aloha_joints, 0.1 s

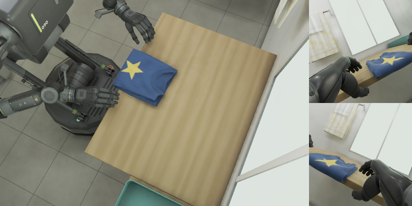R joints -16 37 -20 138 -23 -25 59, 379 -125 20, 61 40 -68, 71 9 70, 62, tips 15 9 124, 21 85 126, 4 85 125, -13 86 122, -28 88 109. L joints -20 45 -19 139 -38 -26 79, 373 153 21, 63 -38 -68, -71 6 -70, 61, tips 15 -9 125, 21 -85 125, 4 -85 125, -12 -86 122, -28 -88 109. Torso joints 220. Base. Camera 754 -412 1074, -18 30 -94, 89 45 -3
[-0.341, 0.783, -0.338, 2.423, -0.661, -0.446, 1.382, 0.64, 0.015, -0.009, 0.125, 0.021, -0.085, 0.125, 0.004, -0.085, 0.125, -0.012, -0.086, 0.122, -0.028, -0.088, 0.109, -0.286, 0.640, -0.356, 2.408, -0.407, -0.430, 1.029, 0.64, 0.015, 0.009, 0.124, 0.021, 0.085, 0.126, 0.004, 0.085, 0.125, -0.013, 0.086, 0.122, -0.028, 0.088, 0.109, 0.220, 0.000, 0.000, 0.000]

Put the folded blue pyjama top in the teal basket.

[-0.437, 0.582, -0.265, 2.375, -0.867, -0.296, 1.402, 0.64, 0.015, -0.009, 0.124, 0.021, -0.085, 0.125, 0.004, -0.085, 0.125, -0.012, -0.086, 0.122, -0.028, -0.088, 0.109, -0.384, 0.475, -0.300, 2.358, -0.560, -0.274, 1.019, 0.64, 0.015, 0.009, 0.124, 0.021, 0.086, 0.126, 0.004, 0.085, 0.125, -0.013, 0.086, 0.122, -0.028, 0.088, 0.109, 0.220, 0.000, 0.000, 0.000]
